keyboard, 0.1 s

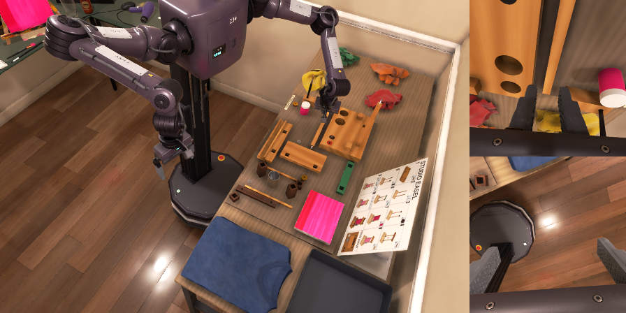R -161 852 610, 0 100 0, -70 0 -72, 110. L 485 1088 1112, 27 87 42, -91 10 40, 24. Base. Camera 2000, 3 80 61, 100 -3 0

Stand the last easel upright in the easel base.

L> f13 w4 i2 e1 j1
